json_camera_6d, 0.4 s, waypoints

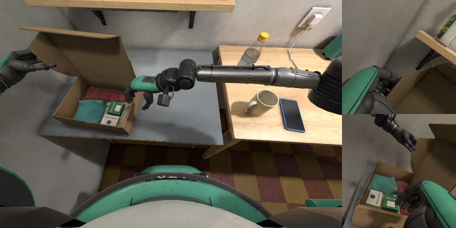R -124 -38 477, -36 55 76, -88 -48 -7, 42, tips 15 19 124, 21 76 125, 4 75 125, -12 76 122, -28 78 109. L -440 -194 466, 74 -34 58, 61 71 -36, 50, tips 15 -14 124, 21 -79 126, 4 -80 126, -12 -80 121, -27 -82 110. Base. Head 0 55. Camera 546, 0 -46 -89
{"right": {"position": [-0.124, -0.038, 0.477], "rotation": [-0.324, 0.686, -0.651, -0.875, -0.479, -0.069], "gripper": 0.042, "thumb": [0.015, 0.019, 0.124], "index": [0.021, 0.076, 0.125], "middle": [0.004, 0.075, 0.125], "ring": [-0.012, 0.076, 0.122], "little": [-0.028, 0.078, 0.109]}, "left": {"position": [-0.440, -0.194, 0.466], "rotation": [0.291, -0.620, -0.728, 0.611, 0.706, -0.357], "gripper": 0.050, "thumb": [0.015, -0.014, 0.124], "index": [0.021, -0.079, 0.126], "middle": [0.004, -0.080, 0.126], "ring": [-0.012, -0.080, 0.121], "little": [-0.027, -0.082, 0.110]}, "base": [0.000, 0.000, 0.000], "head": [0.001, 0.959]}

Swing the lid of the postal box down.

{"right": {"position": [-0.079, -0.075, 0.454], "rotation": [-0.416, 0.370, -0.830, -0.691, -0.722, 0.025], "gripper": 0.042, "thumb": [0.015, 0.018, 0.124], "index": [0.021, 0.076, 0.125], "middle": [0.004, 0.075, 0.125], "ring": [-0.012, 0.076, 0.122], "little": [-0.028, 0.078, 0.109]}, "left": {"position": [-0.439, -0.194, 0.466], "rotation": [0.291, -0.620, -0.728, 0.611, 0.706, -0.357], "gripper": 0.050, "thumb": [0.015, -0.015, 0.124], "index": [0.021, -0.078, 0.126], "middle": [0.004, -0.080, 0.126], "ring": [-0.012, -0.081, 0.121], "little": [-0.027, -0.082, 0.110]}, "base": [0.000, 0.000, 0.000], "head": [0.001, 0.959]}
